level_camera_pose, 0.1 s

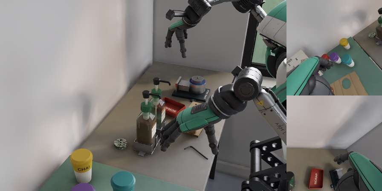R 125 477 1162, -1 100 0, -45 0 89, 96, tips 15 -11 123, 23 105 125, 7 105 125, -10 40 66, -22 40 59. L 114 501 613, 0 100 0, 96 0 -29, 96, tips 15 12 123, 21 -106 124, 4 -106 125, -13 -107 122, -28 -104 102. Base. Camera 818, 0 51 86, 100 0 0
R531619540499600500455500589096t500500500i500500500m500500500r500500500l500500500 L529625403500600500596500471096t500500500i500500500m500500500r500500500l500500500 B500500500

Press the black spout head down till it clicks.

R537618544501600500448500585096t500499500i500501500m500501500 L528625403
